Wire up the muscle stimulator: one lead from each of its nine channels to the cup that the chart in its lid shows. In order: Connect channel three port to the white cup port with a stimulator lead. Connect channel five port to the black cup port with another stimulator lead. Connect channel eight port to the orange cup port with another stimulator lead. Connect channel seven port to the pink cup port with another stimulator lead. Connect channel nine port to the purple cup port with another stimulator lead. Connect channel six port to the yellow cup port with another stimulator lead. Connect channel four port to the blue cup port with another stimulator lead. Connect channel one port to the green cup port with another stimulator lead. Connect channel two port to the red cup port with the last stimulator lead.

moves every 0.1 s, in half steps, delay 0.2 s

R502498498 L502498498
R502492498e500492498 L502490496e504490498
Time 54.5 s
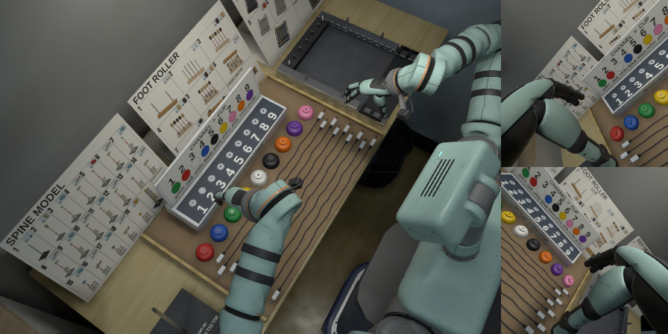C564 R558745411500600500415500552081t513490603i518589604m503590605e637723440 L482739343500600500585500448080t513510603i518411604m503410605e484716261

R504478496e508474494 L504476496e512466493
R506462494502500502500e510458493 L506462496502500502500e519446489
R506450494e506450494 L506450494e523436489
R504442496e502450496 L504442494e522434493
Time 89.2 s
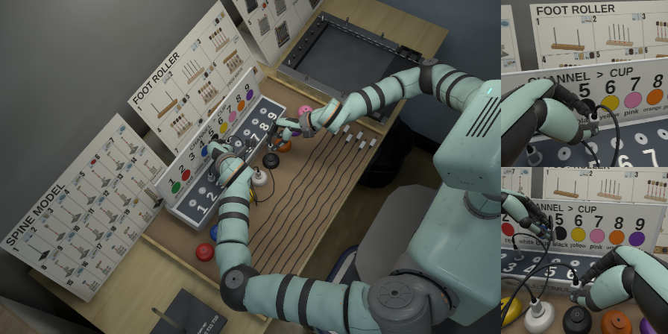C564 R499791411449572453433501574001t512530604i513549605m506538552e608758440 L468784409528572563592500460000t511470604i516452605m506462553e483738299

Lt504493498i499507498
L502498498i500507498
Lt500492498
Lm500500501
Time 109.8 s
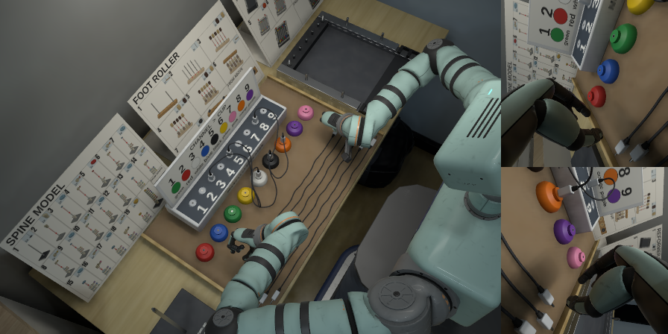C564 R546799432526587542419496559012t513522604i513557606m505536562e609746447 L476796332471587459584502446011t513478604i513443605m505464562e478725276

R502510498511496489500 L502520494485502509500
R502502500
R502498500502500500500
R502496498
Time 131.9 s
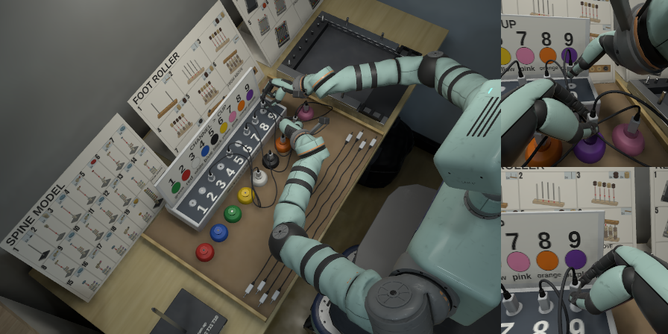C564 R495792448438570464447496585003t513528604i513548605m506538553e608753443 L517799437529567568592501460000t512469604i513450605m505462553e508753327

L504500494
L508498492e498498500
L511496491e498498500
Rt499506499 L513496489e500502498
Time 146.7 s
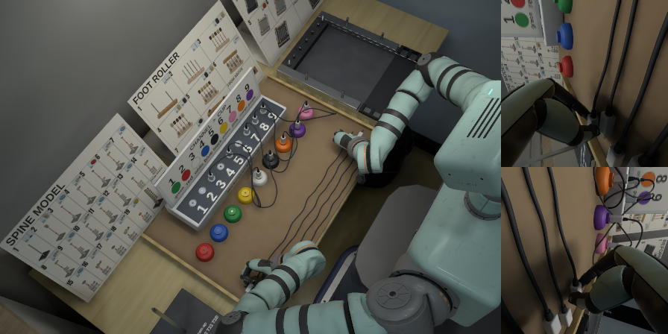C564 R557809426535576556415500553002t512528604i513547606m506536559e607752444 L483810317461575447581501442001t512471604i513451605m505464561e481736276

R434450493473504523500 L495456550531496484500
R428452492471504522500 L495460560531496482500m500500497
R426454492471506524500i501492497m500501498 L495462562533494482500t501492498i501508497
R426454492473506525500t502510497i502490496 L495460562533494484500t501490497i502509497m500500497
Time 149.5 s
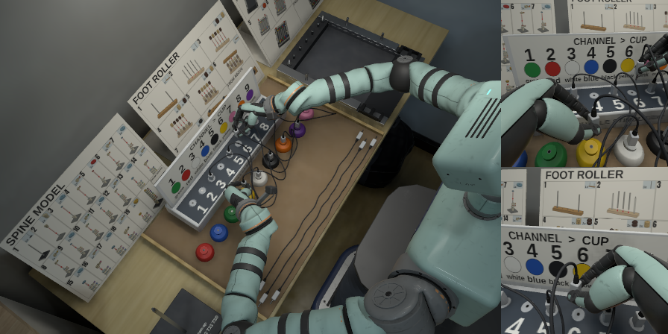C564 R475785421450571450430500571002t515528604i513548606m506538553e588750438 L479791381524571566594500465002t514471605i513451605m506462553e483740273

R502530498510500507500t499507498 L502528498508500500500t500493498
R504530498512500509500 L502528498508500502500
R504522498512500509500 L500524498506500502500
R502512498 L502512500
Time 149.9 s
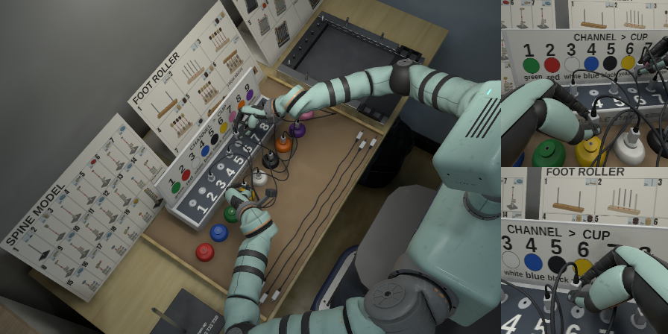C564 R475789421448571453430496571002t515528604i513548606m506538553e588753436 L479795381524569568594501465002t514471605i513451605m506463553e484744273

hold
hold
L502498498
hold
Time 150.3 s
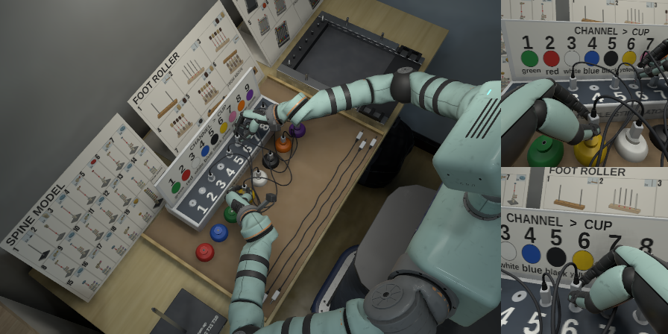C564 R476793421445572456430490571002t514528604i513548606m506538553e589756434 L479798381524568569594503465002t513471605i513451605m506463554e486748272

R502498498504500504500 L504500498500500506500
R502500498506500506500 L504502496499500510500
R502506498504500504500 L502506498
R502510498 L502510500t499493498
R502510500 L502510500
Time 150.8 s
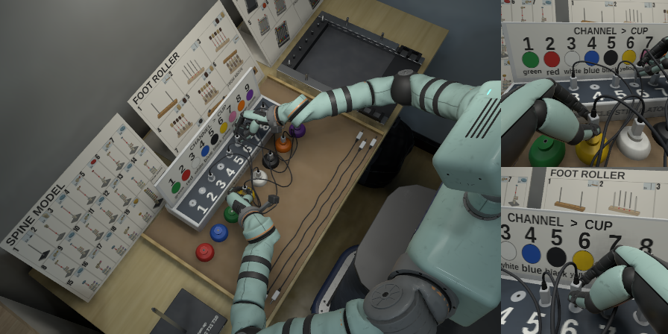C564 R475793421444571458430486571002t514528604i513548606m506538553e590758433 L479799381521569569593507465002t513471605i513451605m506463554e487749272

R502506500 L502506498
L502504498
R502502498t499508498i502490497 Lt500492497i501509497
Rt499510497i502488496 Lt501490497i502511496m500500499
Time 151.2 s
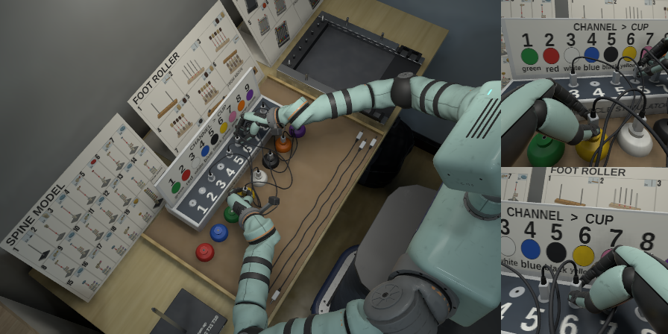C564 R476795421443571458430486570002t514528604i513548606m506538553e590759432 L479801381521569569593507465002t512471605i513451605m506463554e488751272

R502500500t499511497i502487495m500500499 Lt500488496i502512495
Rt499513496i502486494 Lt501487496i503514495
Rt501515495i503483493 Lt501485494i502514494
Rt501516494i503483493 Lt501484494i502515494
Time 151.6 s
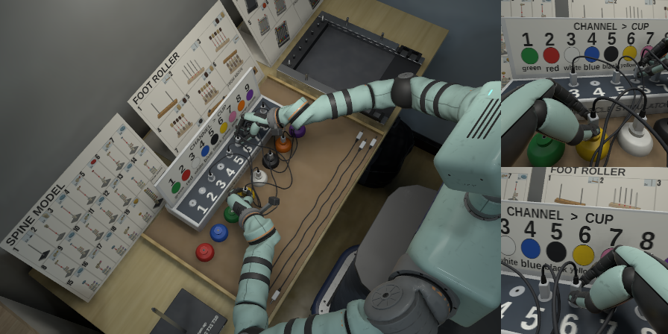C564 R476795421443571458431486570002t514528604i513548606m506538553e590759432 L479801381521569569593507465001t513471604i514452605m506462553e488751272

hold
R500500500t502524490i504476488 L502500502494500500500t502477490i504522489e491486514
R500502500500502498500t502525489i503474486 L502502504486500499500t503475489i505524488e483472525
R500506500500502496500t502525489 L500506504486500499500i505525487
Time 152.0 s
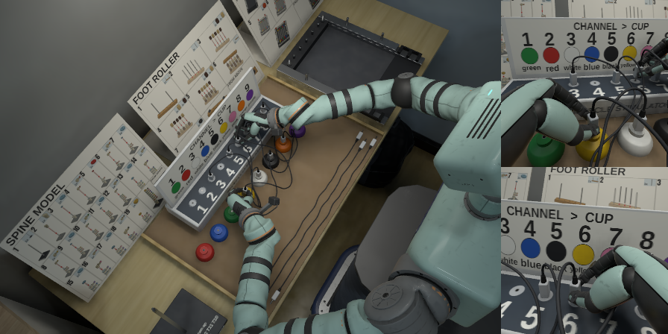C564 R476796420443571458430486570001t514529604i516547606m506538552e590759432 L479801381521569569593507465001t512471604i513452605m506463553e488751272

R500512500 L500510502
R500514500t502526489i505473486 L500512502t503475488
R500516498 L502516500
R500518498 L502518500
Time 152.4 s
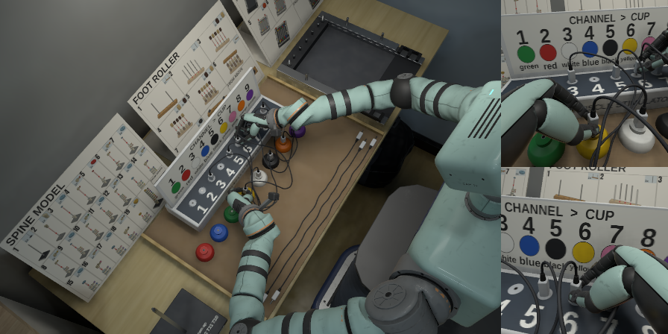C564 R476797421444572459431487571001t514529604i513547606m506538552e589759431 L479803381521574564593504465000t513470604i514452605m506463553e486747275

R500520500 L500518500
R500520502 L500518502
R500514500 L502514500
R500508500 L502506500
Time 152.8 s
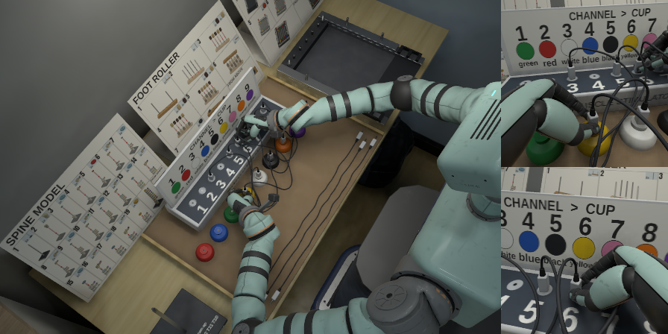C564 R476799421444572459431487571000t515530604i514548606m506538552e589760430 L479804381521574564593504465000t514470604i514452605m506463553e487749276

R500498500e498492508 L502498500
R500494500e498490508 L502494502
Rt501525488i505471484e498496502
hold
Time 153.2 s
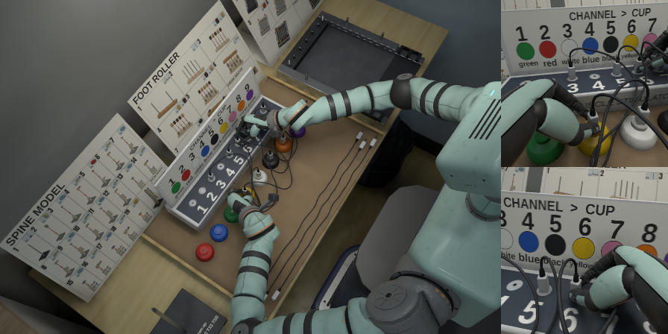C564 R476798421444572459431487571000t515530604i514548606m506538552e589759431 L479804381521574564593504465000t513470604i514452605m506463553e487748276

hold
Ri505471485 Lt503479491i504521490
Rt501523490i504475488m500500501 L502496498t502490497i502511496
R500496498t500510496i502489495m500498503 Lt500501500i500501500
Rt498496500i499504499m500498506 L502496500i500499500
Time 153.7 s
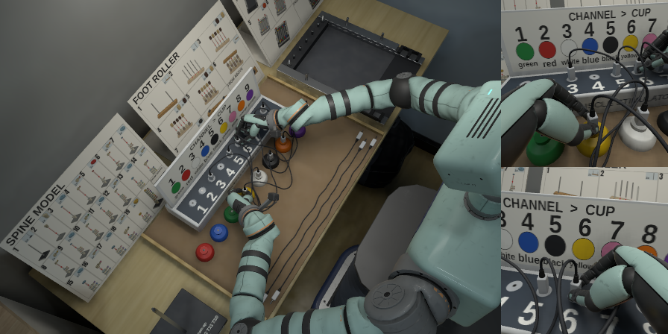C564 R476798421444572459431487571000t514530604i514548606m506538552e589759432 L479804382521574564593504465000t513470604i513451605m506463553e486748276

R500494498t499493500i499509499m500498507 L502494500t500501500i500498500
Rt498492500i498509499m500500504 Lt500501500
R504494500t499493500i499507500m500500502 L500494498t500503500i499497500
R510490505t500497500i500502500m499500502 L498490492t500506500i499494500m500500502
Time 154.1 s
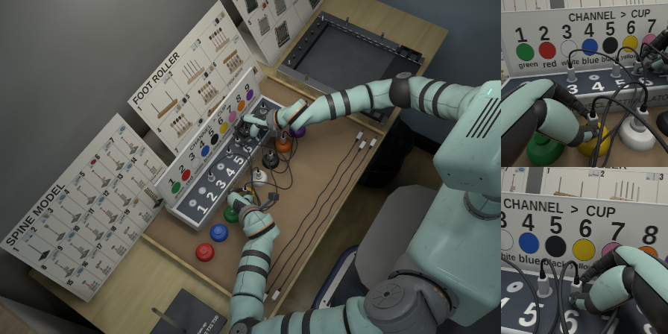C564 R475798421444572459431487571006t513525604i513553605m506535559e589759432 L479803382521574564593504465004t512472604i513449606m506463553e486748275

R518482509502498500500t500500501 L497486484498500500500m500501506
R527466513506498494500t500501500 L495476476492500504500i500497500m500501505
R535452516513500487500m500501501 L495464474483502509500m500502505
R540434510521500481500m500501501 L501446476475504513500m500501503e472430507
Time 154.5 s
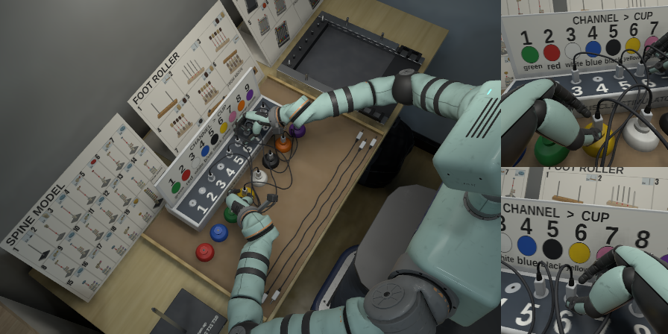C564 R478795422445573460430487570013t513521605i513557605m505535561e591758434 L478801379521575563593504465011t512477604i513444606m506463556e486746274

R544428500525498475500 L507434480469504514500m500501503
R562446499525498473500 L511428479465504516500
R580472500527498473500 L513432475465504516500
R588494499528496471500e531468528 L518448459465504516500m500499501
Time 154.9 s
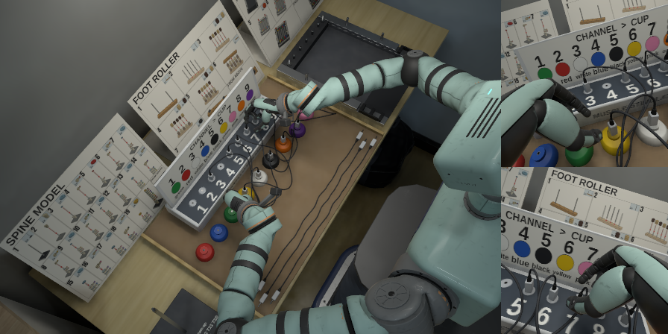C564 R487782424457586472428486568012t513522604i513557605m505536562e594749442 L478790373514587547592506462011t512478604i513443606m506465560e481733274

R590508499526498471500e529472524 L519468443465506516500e492446500
R590512501528498471500 L519490435465506514500
R590514499528498471500 L520508431465504516500m499499501
R590518499528498471500 L520518431465504516500
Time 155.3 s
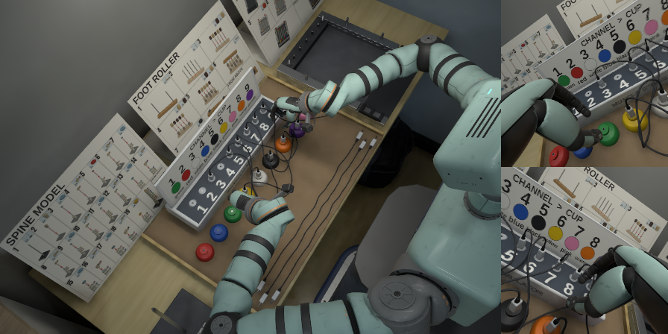C564 R507782425476597491424487564012t513522604i513557605m505536562e602742448 L481781362503597523590507457012t512478604i513443606m506464561e478720274

R590520501528498471500 L522522431465504516500
R588522501528500471500 L522524433465504516500
R588524499525500473500 L522526433465504516500
R588526499527498473500 L520530433465504516500e499510514
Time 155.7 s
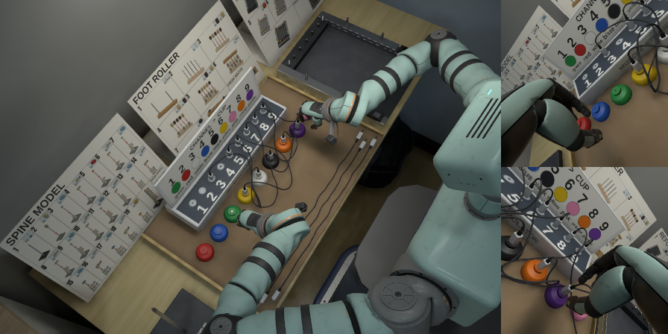C564 R528786426496599512421490561012t513522604i513557605m505536562e609740450 L485786346491600498587507452012t512478604i513443606m505464562e478718273

R588530499528498471500 L519532435465504516500
R588532501528500471500e518516495 L519534437465504516500
R586534501528500471500 L521538437465504516500
R580534498528498471500 L517538445465504518500
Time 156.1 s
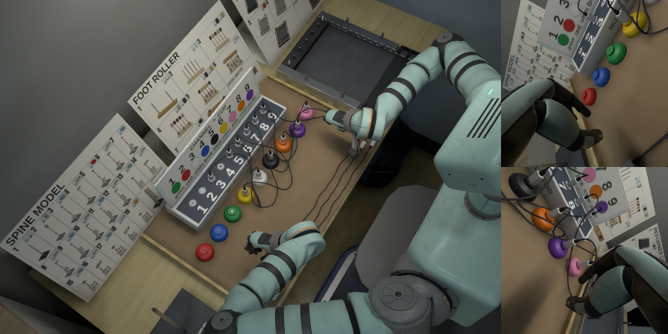C564 R548793427515594532419493558012t513522604i513557605m505536562e614743450 L489792331478594473585505448012t512478604i513443606m505464562e478720275

R570536498527498473500 L514538457465504516500
R542534498523500477500 L511534477471502513500
R514526497517500483500 L504524494479502511500
R502514496511500491500 L502510500488502507500
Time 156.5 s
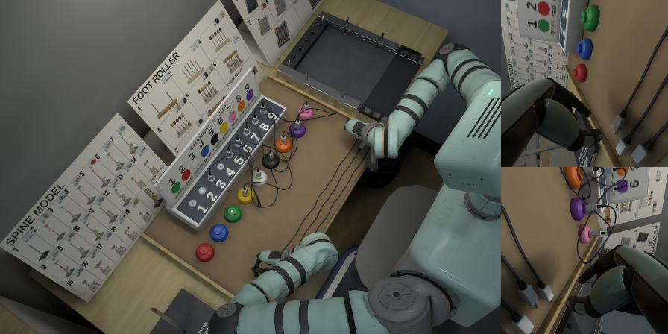C564 R564800427531581550417498556012t513522604i513557605m505536562e620749447 L492801320467581452583501444012t512478604i513443606m505464562e479729280

R500504498504500496500
L502498498
hold
R502498498 L502500498
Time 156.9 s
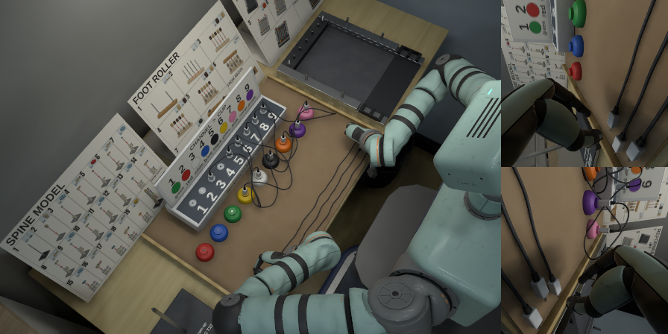C564 R565803428537575555417500556012t513522604i513557605m505536562e619755443 L492803320463576446582500443012t512478604i513443606m505464562e480733285

R502508502502500498500 L498510498496498502500
R500520504506498496500e484496501 L494520498494496504500
R500528504506496494500 L494528498494498504500
R502530502506496494500 L496530498494498504500
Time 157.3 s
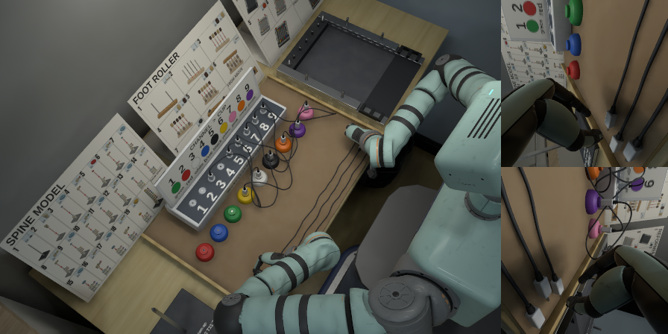C564 R565805428537574556417500556012t513522604i513557605m505536562e619755443 L491805319463574444583500444012t512478604i513443606m505464562e480734285

R502522500 L500524498496498504500
R502512500 L502514500
R502504498
R500500498
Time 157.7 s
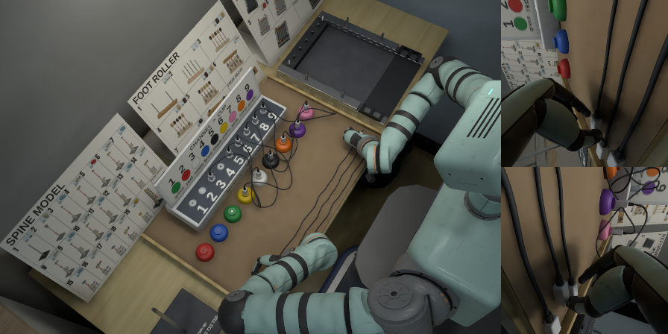C564 R565811429538571560416500554012t513522604i513557605m505536562e616756442 L490811319462571440584500446012t512478604i513443606m505464562e482739287

L502498498
hold
Rt502500500
Rt502500501
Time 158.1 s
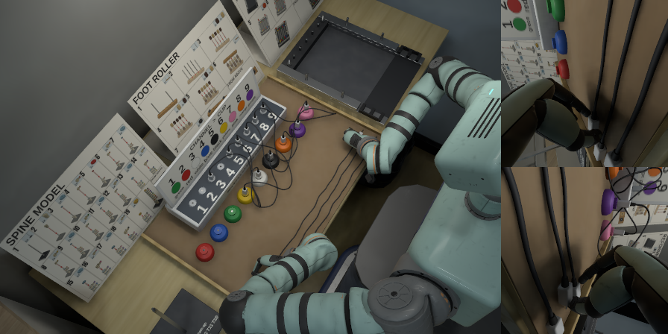C564 R565812429538571559416500554012t511522604i513557605m505536562e616756442 L490812319462571441584500446012t512478604i513443606m505464562e483740287

Rt502503500i500497500 Lt500497501i500506500
R502498498t501504500i500496500 L502498498t500496501
Rt501505500 Lt500496500i500506499
R504498498i500496500 L504498498t500494500i500507500
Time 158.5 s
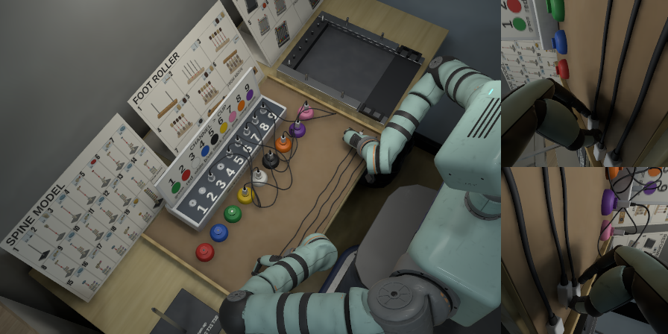C564 R565812429538571559416500554011t512523604i513556605m505536562e616756442 L490812319462571441584500446010t512477605i513446606m505464562e483740287

R504500496t501504500i500496500 L504498498t500494500
Rt501505500i500496500 L504498496i500505500
Ri500495500 Lt501496499i501506498
Rt501501500i500498500 Lt501490496i502513495m500500498
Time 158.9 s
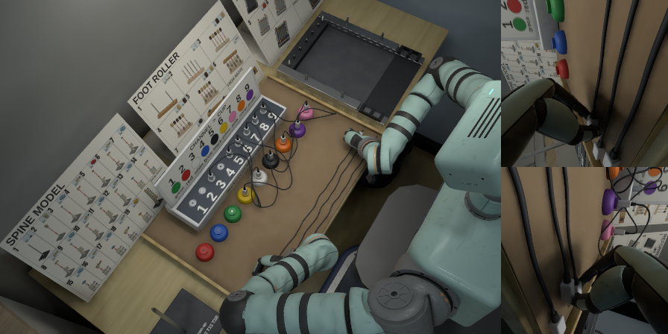C564 R565812428538571559416500554004t511527604i513551605m505536562e616756442 L490812319461571441584500445003t512472605i513450607m505464562e483740288

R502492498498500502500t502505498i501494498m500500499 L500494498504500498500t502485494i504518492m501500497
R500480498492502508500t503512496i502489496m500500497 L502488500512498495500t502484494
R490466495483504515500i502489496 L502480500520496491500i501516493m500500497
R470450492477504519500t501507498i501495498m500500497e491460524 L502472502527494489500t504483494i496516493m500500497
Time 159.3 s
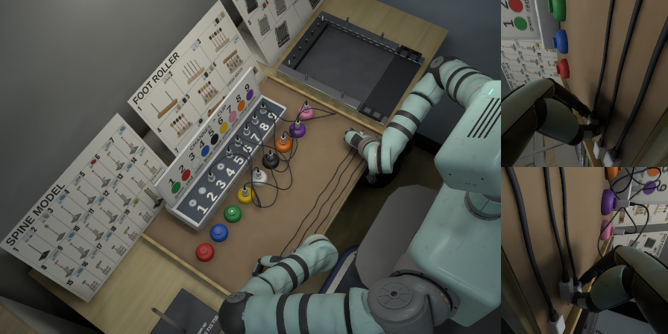C564 R565811428537572558416500554002t512528604i513549605m505536562e616756443 L490811319462572442584501446000t512471604i518453606m505463560e482740287

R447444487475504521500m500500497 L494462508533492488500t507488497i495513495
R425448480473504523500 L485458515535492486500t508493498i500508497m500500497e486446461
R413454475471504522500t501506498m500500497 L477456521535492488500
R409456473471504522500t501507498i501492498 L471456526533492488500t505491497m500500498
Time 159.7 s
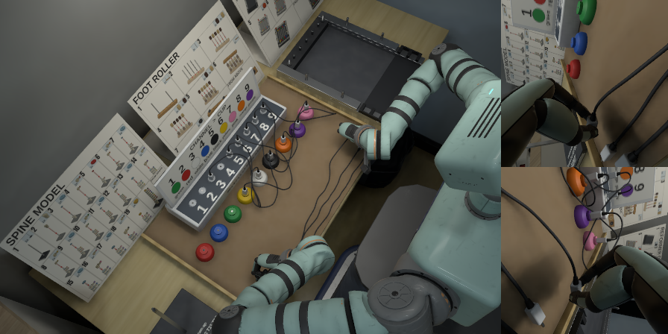C564 R556801426527586543418498557001t512529604i514550605m505537558e615749447 L490805321472586458587504451001t510472605i514453606m505463557e480733279

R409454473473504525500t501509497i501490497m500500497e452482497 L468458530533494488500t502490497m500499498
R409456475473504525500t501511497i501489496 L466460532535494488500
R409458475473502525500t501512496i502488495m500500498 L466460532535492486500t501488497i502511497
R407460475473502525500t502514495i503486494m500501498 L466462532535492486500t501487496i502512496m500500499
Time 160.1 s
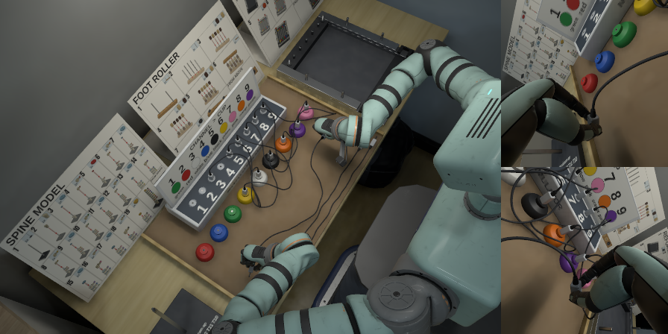C564 R535792419512597522420496560001t512529604i513549605m505537555e604745447 L483797328483597481590507457002t515472605i513452606m505463554e479721270

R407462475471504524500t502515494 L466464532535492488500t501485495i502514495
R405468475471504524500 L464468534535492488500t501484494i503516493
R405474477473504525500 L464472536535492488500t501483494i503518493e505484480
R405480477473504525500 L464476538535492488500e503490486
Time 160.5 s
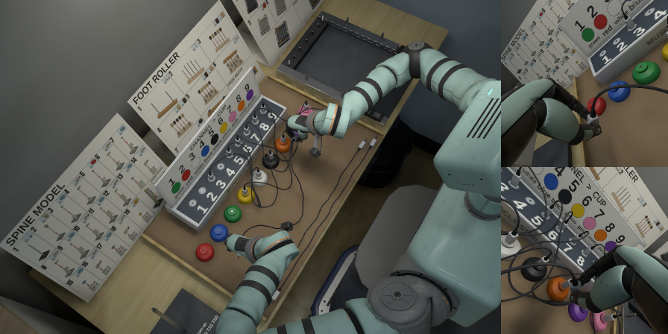C564 R513784413495600500423496563001t511530604i515548605m505538553e595744445 L476789336494600506593508465001t514471605i513452606m505462553e480714262

R403484477471504524500 L464480540535492488500t502483494i500518492e503500490
R403490477471504524500 L464486540535492488500t505483494i497518492e502510494
R403490477473504527500t505514495 L468494534535492488500e502516494
R403492477473504527500 L472508529535492486500t509484494i499517492
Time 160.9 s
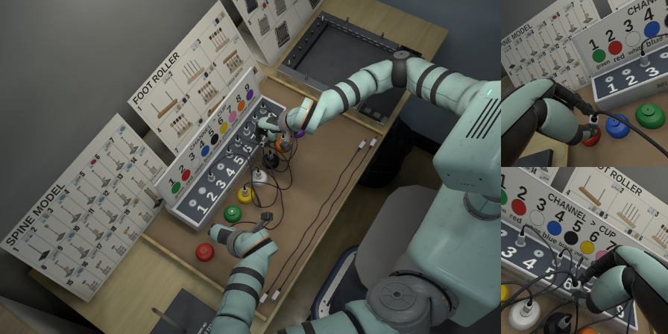C564 R490780407478595479425498567000t510530603i515549605m505538553e584746439 L467784346502595531596507473000t509470604i519454606m505463553e481712259

R409498481473506525500 L479518521535492486500
R427514488473506525500 L487528509535492488500
R450528495475504525500 L496530502533494490500i503516493
R478532501479504521500 L500524500528494491500
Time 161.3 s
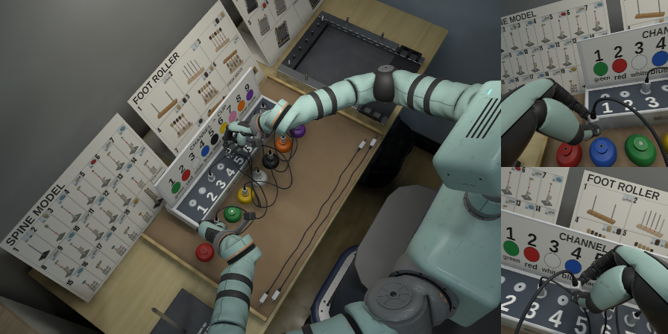C564 R469779402461583460428500569000t511530604i515549605m505538553e574748429 L461786353509583555598503480001t514472605i513453606m505463553e481718257

R496526506485504515500 L502516500520494493500e517550481
Rt505513496i500488495e506508498 L502506498e511532489
Rt504508498i499492497 Lt500487495i502513495e504512498
R504500500500500502500t504505499i499495498 L502498500502500500500t499492497i501508497
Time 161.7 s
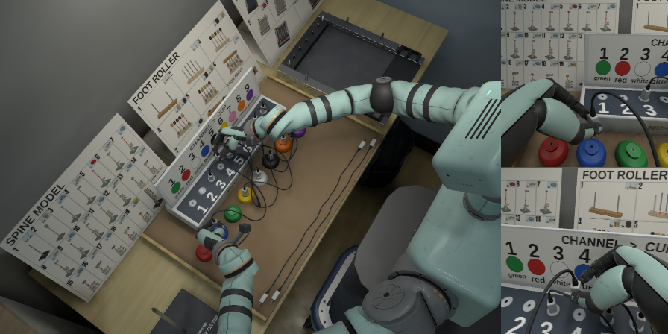C564 R463785402451571450430501571001t511530604i515549605m505538553e574753425 L461791353512571569599499484001t517472605i513453606m505463553e485729253

hold
hold
Rt501507498 Lt499491498
hold
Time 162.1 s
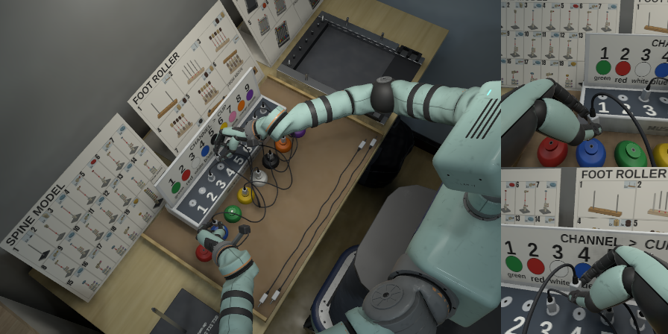C564 R463785402450571450430500571002t514529604i513549605m505538553e574753425 L461791353512570570599500484002t516472604i513452606m505463553e486730252

L504496502
R504496502
L504496502
hold
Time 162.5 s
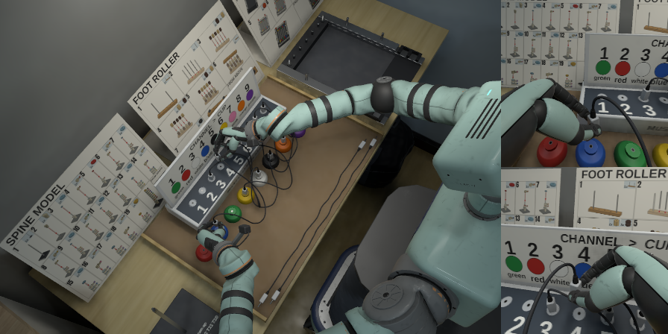C564 R463785402450571450430500571002t514529604i513549605m505538553e574753425 L461791353512570570599500484002t514472605i513452606m505463553e486730252

Rt500506498m500500501
hold
R504510500500500502500 L502508500498500504500
R504526500502500506500 L500524500498500508500e508534502
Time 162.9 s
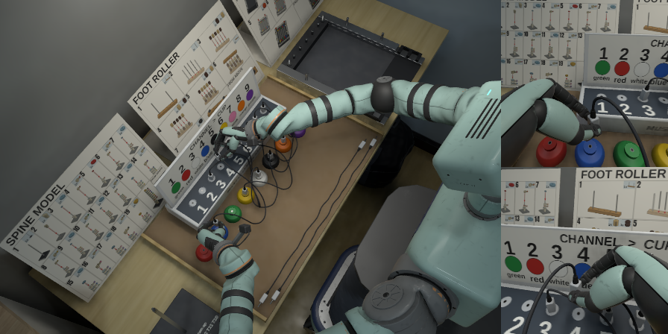C564 R463785402450571450430500571002t514529604i513549605m505538553e574753425 L461791354512570570599500484002t514472605i513452606m505463553e486730252

R502530500504500508500 L502528500497500510500e512540503
R504526500504500508500 L504522500497500510500e510532505
R504514500502500506500t499506498 L502510500498498506500
L502502500
